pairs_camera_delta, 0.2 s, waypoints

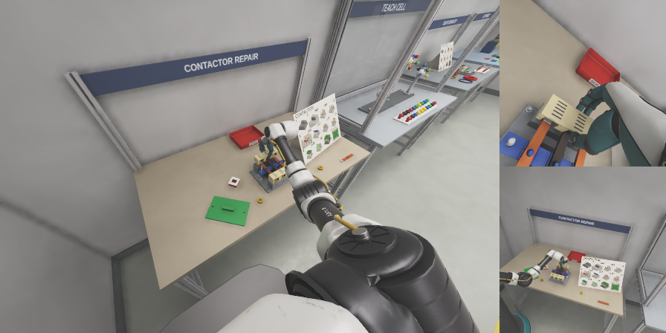R 88 -73 887, 0 69 72, -55 -60 58, 34, tips 15 22 125, 24 71 125, 6 72 125, -10 42 57, -21 41 51. Base. Head -32 46. Camera 708, 0 -69 -72

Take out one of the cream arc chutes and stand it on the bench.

position x=+0 y=-5 z=-5 rotation rx=-0.1 ry=+0.0 rz=+0.0 grip=-16 thumb thumb_x=+2 thumb_y=+21 thumb_z=-6 index index_x=-1 index_y=-10 index_z=-2 middle middle_x=+0 middle_y=-9 middle_z=-3 ring ring_x=+0 ring_y=+1 ring_z=-1 little little_x=+1 little_y=+0 little_z=+0 | base forward=+0 left=+0 turn_left=+0.0
